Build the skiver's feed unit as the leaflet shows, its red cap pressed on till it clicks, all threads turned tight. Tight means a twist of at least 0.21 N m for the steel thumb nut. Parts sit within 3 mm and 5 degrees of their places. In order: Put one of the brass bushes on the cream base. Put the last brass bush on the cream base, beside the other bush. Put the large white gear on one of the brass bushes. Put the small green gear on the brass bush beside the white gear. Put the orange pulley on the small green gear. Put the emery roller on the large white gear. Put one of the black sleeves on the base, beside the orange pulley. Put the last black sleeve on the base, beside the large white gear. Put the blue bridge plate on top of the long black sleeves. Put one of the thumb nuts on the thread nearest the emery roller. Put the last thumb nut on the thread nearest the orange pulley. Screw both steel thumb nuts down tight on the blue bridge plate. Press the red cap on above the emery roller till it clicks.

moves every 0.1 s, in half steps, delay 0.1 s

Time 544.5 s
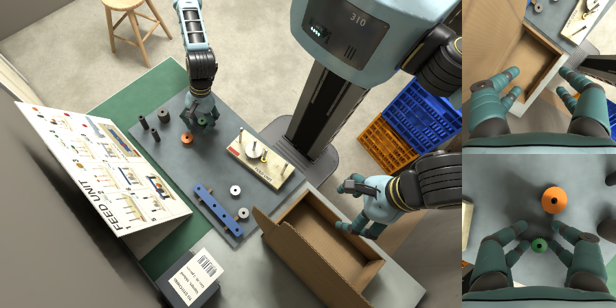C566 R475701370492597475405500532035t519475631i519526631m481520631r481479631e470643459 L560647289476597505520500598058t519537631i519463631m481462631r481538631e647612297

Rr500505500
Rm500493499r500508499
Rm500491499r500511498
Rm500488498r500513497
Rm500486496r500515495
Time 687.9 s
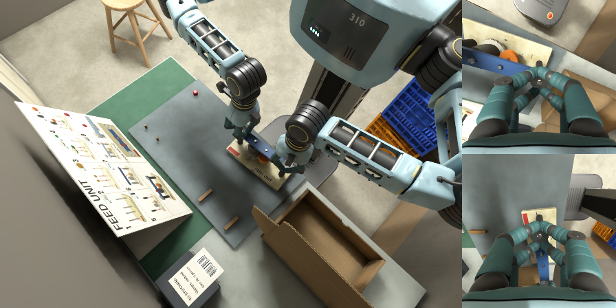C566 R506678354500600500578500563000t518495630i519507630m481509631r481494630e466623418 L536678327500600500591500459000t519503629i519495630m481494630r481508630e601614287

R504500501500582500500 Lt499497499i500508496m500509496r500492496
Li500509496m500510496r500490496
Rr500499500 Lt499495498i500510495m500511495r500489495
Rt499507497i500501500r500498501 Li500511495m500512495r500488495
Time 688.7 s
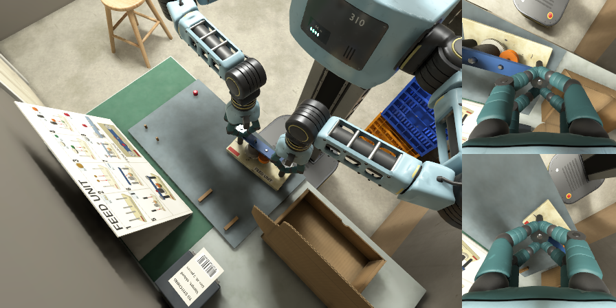C566 R506678354500600500599500516000t518494630i519506629m481509631r481496629e466624418 L536678327500600500591500459000t519503629i519496630m481495631r481508631e601614287

R504500501500522500500
R504500501500558500500
R504500501500570500500
R504500501500556500500
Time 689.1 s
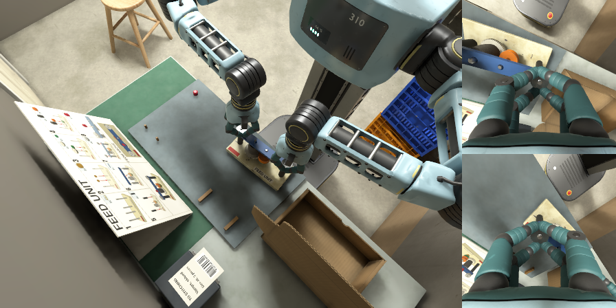C566 R506678354500600500600500500000t518494630i519506629m481510631r481496629e466624418 L536678327500600500591500459000t519503630i519496630m481495631r481508631e601614287

hold
R506500500
hold
Ri500499499
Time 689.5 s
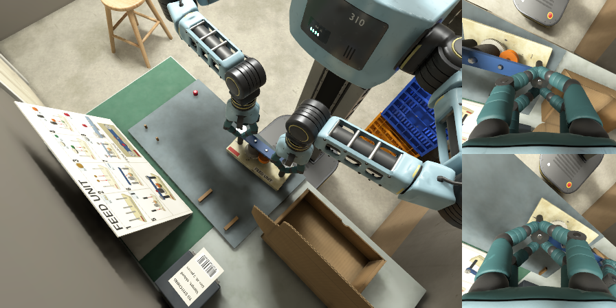C566 R506678354500600500599500483000t518494630i519507629m481511631r481493630e466625418 L536678327500600500591500459000t519503630i519496630m481495631r481508631e601614287

R506500500500508500500
R506500500499538501500i500498499
R506500500499568501500r500501500e499500501
R506500500500564500500
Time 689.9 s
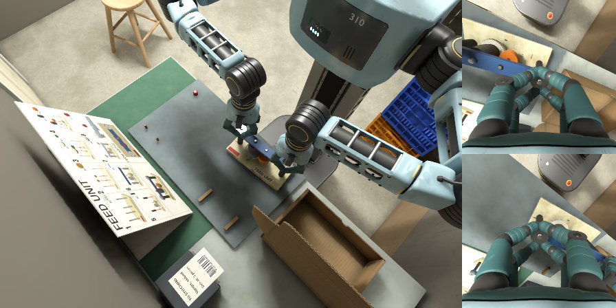C566 R506678354500600500596500473000t518493630i519507629m481511631r481494630e466625418 L536678327500600500591500459000t519503630i519496630m481495631r481508631e601614287

R503500500500542500500
Ri500501500m500495498r500498501
Rt499507497i500502501
Rr500496502
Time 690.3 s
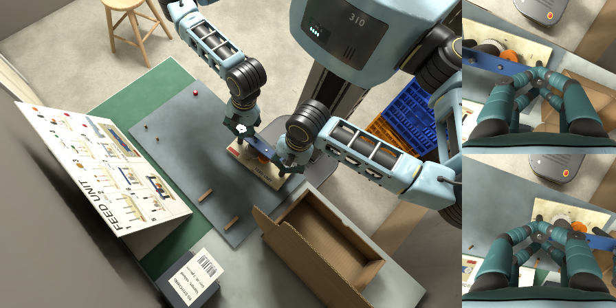C566 R506678354500600500588500452000t518494630i519505628m481509631r481496629e466625418 L536678327500600500591500459000t520503629i519496630m481495630r481507630e601614287

Ri500503501m500496499r500495502
R504498501500510500500
R504498501500526500500i500504501r500494502
R503498500500532500500
hold
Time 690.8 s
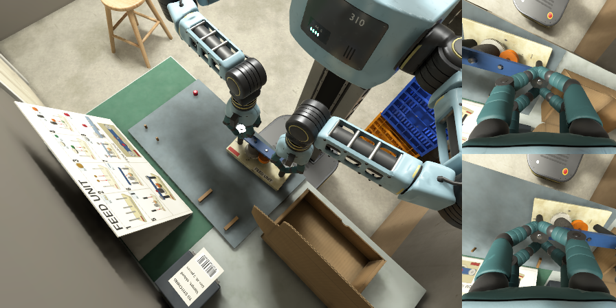C566 R506678354500600500583500444000t518494630i519506628m481510632r481493630e466625418 L536678327500600500591500459000t520503629i519496630m481496630r481507630e601614287

R504500498
Ri500502501r500501500
Rt499507497i500498499r500502499
Ri501496498r499503499
R503498500t499505498i501497499m500496499r499502499
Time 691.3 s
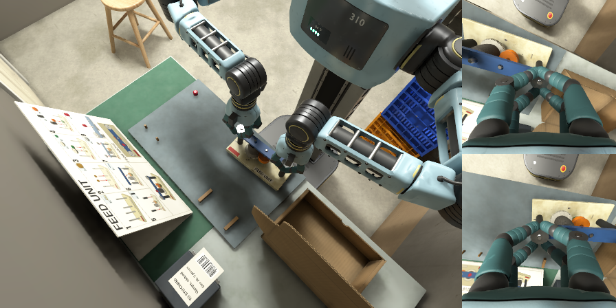C566 R506678354500600500580500440000t518494630i519508629m481511632r481491631e466625418 L536678327500600500591500459000t520503629i519496630m481496630r481507630e601614287

R503490500t500502499i500499500m500499500r500501500
R503484500t500499500i500502500m500501500r500498500
R503484500t500497500i500504500m500503500r500496500
R503488500500494500500t500496500i500506501m500505500r500494500 L503496503
R503496500500454500500t500489500i500508501m500508499r500492500
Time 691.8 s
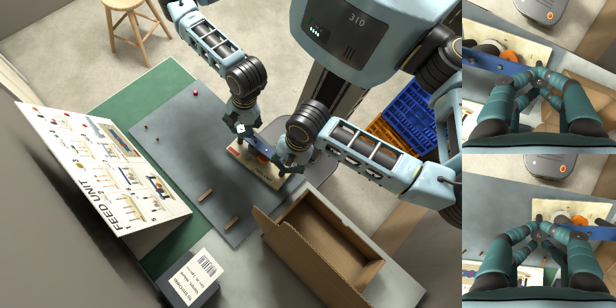C566 R506676354500600500580500439001t518492631i519510629m481512632r481489631e466625418 L536678327500600500591500459000t520503629i519496630m481496630r481507630e601614287

R501500501500408500500t501491500i500506501m500506499
R503500503500372500500i500504501
R502500504500358500500i500502501
R503500503500352500500
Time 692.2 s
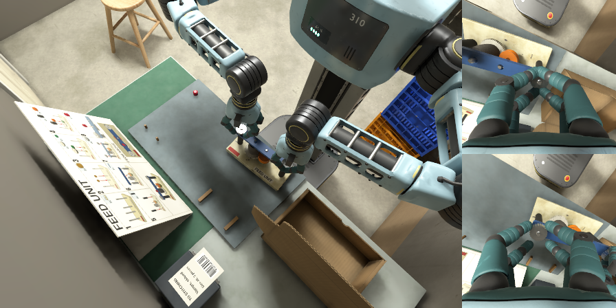C566 R507676353500600500597500475018t519482631i519517630m481519631r481482631e466624418 L536678327500600500591500459000t520502629i519496630m481496630r481507630e601614287

R501500501500350500500
R501502501500350500500i500501500m500499500
R501502501499350499500
R502500504499352499500
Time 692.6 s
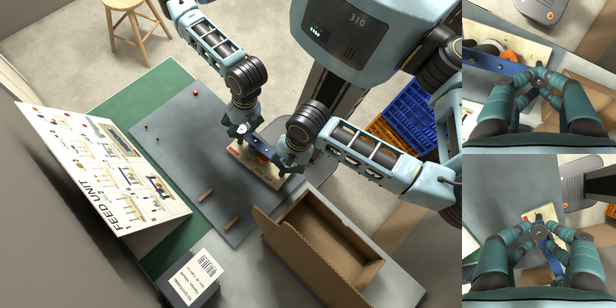C566 R507676353500600501583500555020t519482631i519518631m481519631r481481631e466623418 L536678327500600500591500459000t520502629i519496630m481496630r481507630e601614287

R502500504499352499500e497488503
R502500504499350501500
R501500501499350501500
R501500501499350501500
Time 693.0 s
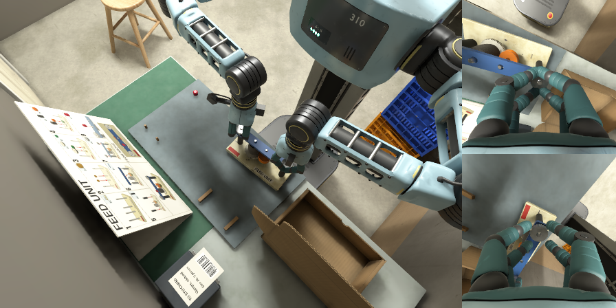C566 R507677354500600500514500599020t519482631i519519631m481518631r481481631e465621418 L536678327500600500591500459000t520502629i519496630m481496630r481507630e601614287

R501500501500358500500
R503500503500398500500
R502500504500444500500
hold
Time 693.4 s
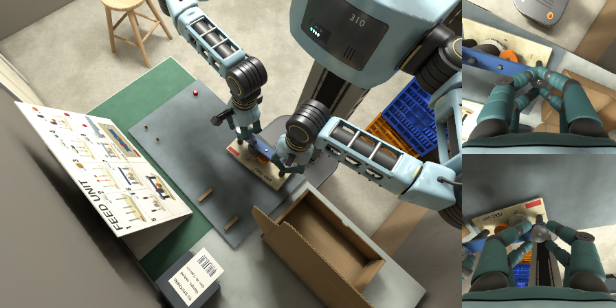C566 R507677353500600500440500580021t519482631i519519631m481518631r481481631e465620418 L536678327500600500591500459000t520502629i519496630m481496630r481507630e601614287

hold
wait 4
R503500503
R503502503
hold
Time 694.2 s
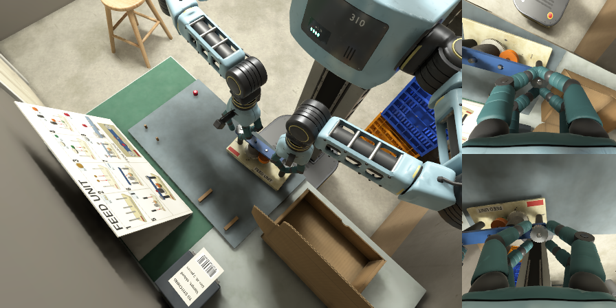C566 R507677354500600500433500574021t519482631i519519631m481518631r481481631e465620418 L536678327500600500591500459000t520502629i519496630m481496630r481507630e601614287

hold
hold
Rt500507501i500492500m500493500r500508500
Rt500514499i500484497m500485497r500516497
hold
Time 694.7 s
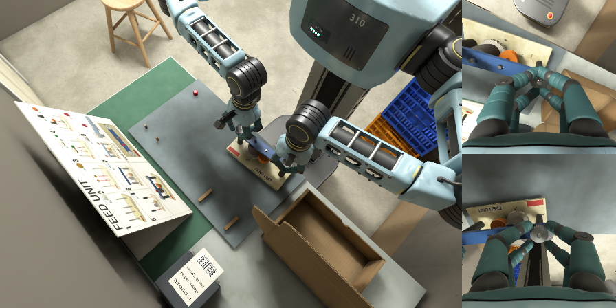C566 R507678354500600500433500574014t519485631i519516631m481515631r481485631e465620418 L536678327500600500591500459000t520502629i519496630m481496630r481507630e601614287

Ri500488497m500490497
Rt499510496i500485494m500488495r500509496
Rt499512495i500482491m500484492r500512494
Rt498514494i500479489m500481490r500516492
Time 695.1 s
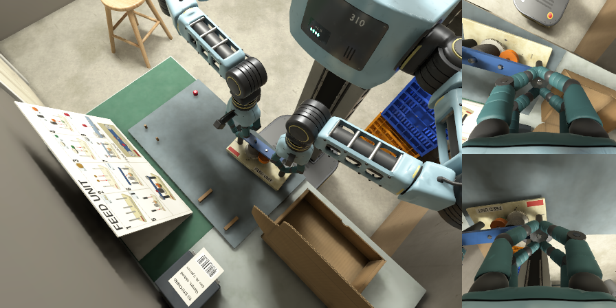C566 R506677354500600500433500574000t519496630i519505629m481506630r481493630e465620418 L536678327500600500591500459000t520503629i519496630m481496630r481507630e601614287

Rt498512494i500479487m500479488r500518490
Rt499506497i500490494m500487492r500513493
R503502503t500503498i500495497m500495497r500506497
Rt500501499i500498499m500498499r500504498
Ri500499499m500499500r500502499
Ri500499500m500499500r500503499
hold
R503504503r500504498
R503510503t500502499
R502512504500522500500
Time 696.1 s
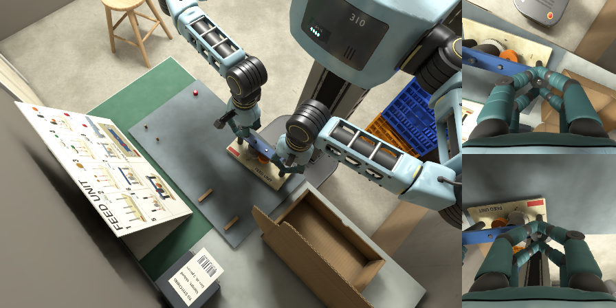C566 R507677354500600500433500574000t519494630i519504628m481504628r481496628e465620418 L536678327500600500591500459000t520502629i519496630m481496630r481507630e601614287

R502512504500564500500t500502499
R502510504500604500500i500497499r500503499
R502510504500628500500i500497500m500495499r500502500
R502508504500614500500i500499501m500490497r500500501
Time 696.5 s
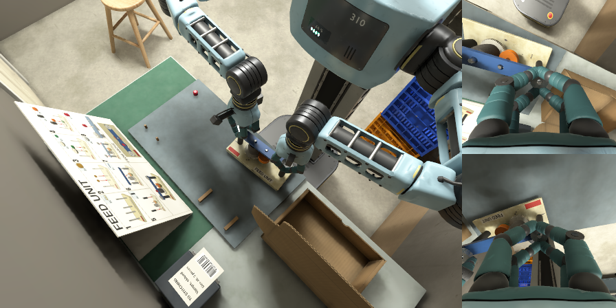C566 R507677353500600500455500589000t519491631i519501627m481507629r481498627e465621418 L536678327500600500591500459000t520502629i519496630m481496630r481507630e601614287

R503508503500576500500t499505498i500503502m500491496r500498502
R503508503t499506498i500506504m500493497r500496503
Rt499506498i500510505m500493497r500494504
hold
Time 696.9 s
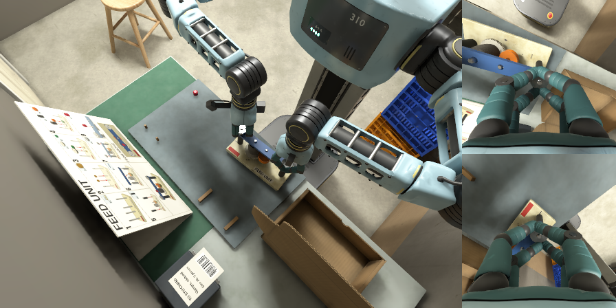C566 R506677354500600500501500600000t519492631i519499626m481510631r481499627e465622418 L536678327500600500591500459000t520502629i519496630m481496630r481507630e601614287

hold
R503498503t500503499i500504501m500495498r500498501 L503490503t499495498i500511495r500489495
R503490503t500499500i500502500m500499499r500499500 L503486503t499500499i500505497m500505497r500494497
R503488503t500497500i500503500m500502500r500498500 L503484503t499509501i500494500m500494500r500504500
Rt500494500i500506500m500503500r500495500 Lt499516502i500487501m500486501r500512501
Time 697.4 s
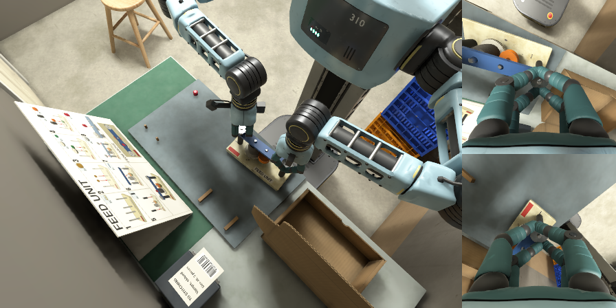C566 R506677354500600500502500600000t519492631i519500626m481511631r481499627e465622418 L536677327500600500591500459000t520502629i519496630m481496630r481506630e601614287

Rt500492501i500509500m500505500r500493501 Li500487500m500486501r500512501
Rt500488501i500519503m500506500r500483503 Li500490501m500489501
R499486501t500492501i500523505r500478505 Lt500503500i500495500m500495500
Rt500496500i500527506r500473506
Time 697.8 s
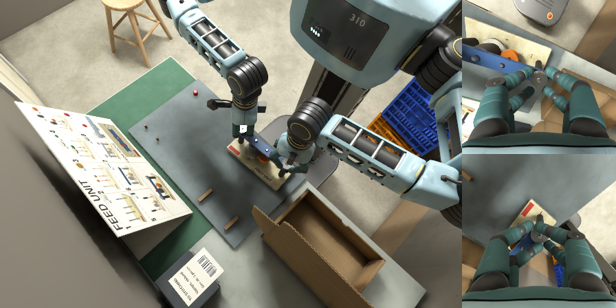C566 R507677354500600500503500600002t519483632i519501625m481516631r481500625e466622418 L537676327500600500591500459018t519517631i519483631m481483631r481517631e601613287

Ri500528507r500470507 L500500503
Rt500501499i500508502r500492502
Ri500497500r500503500
R500502500i500493500r500507500
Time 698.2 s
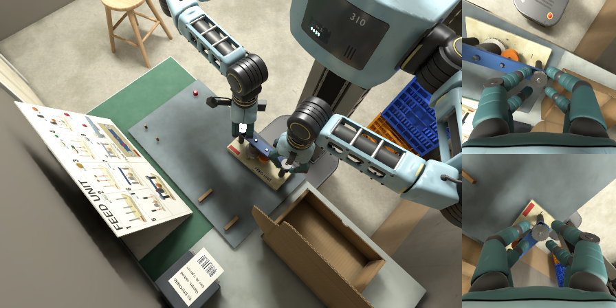C566 R507676354500600500504500600031t519480632i519527631m481519632r481475632e465621418 L537676328500600500591500459021t519518631i519481631m481482631r481518631e601613287

R500502500t500501500i500494500 L500502500
R500502500r500503500
Rt500501500i500497500m500499500
Rt500501500
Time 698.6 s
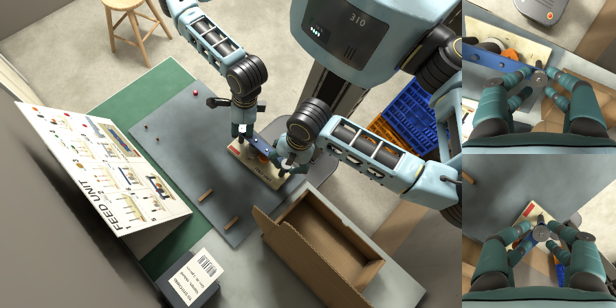C566 R507676354500600500505500600023t519480631i519520631m481519632r481480631e465622418 L536676327500600500591500459021t519518631i519481631m481482631r481518631e601614287

Ri500499500
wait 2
L503474497
L508452491500496500500
L512442481503478500500e527472498
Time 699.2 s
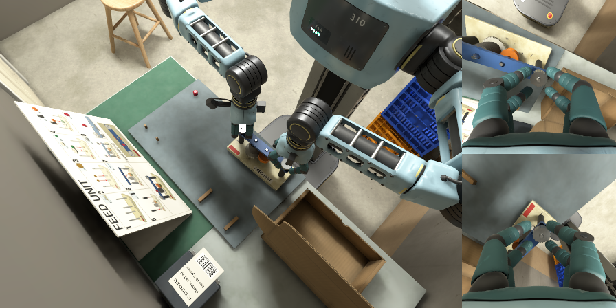C566 R506676353500600500505500600021t519481631i519519631m481518631r481481631e465622418 L537673327500600500591500459021t519518631i519481631m481482631r481518631e602612286

R501494501 L520450472506456497500
R507476498 L528454458508434497500
R514458491 L535454445510420498500
R529456478500490500500 L541454435511412500500
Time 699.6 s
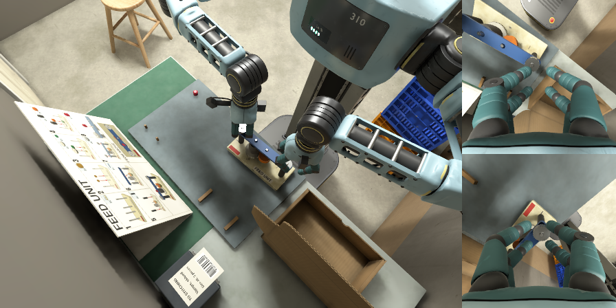C566 R507674353500600500505500600021t519481631i519519631m481518631r481481631e466621418 L540666322500600503599500483021t519518631i519481631m481482631r481518631e607609286

R544468464500480500500 L544452432513408501500
R564482445500468500500 L545452430513408501500
R582490429500460500500 L545452430513408504500
R596492417500454500500 L545452430512408505500
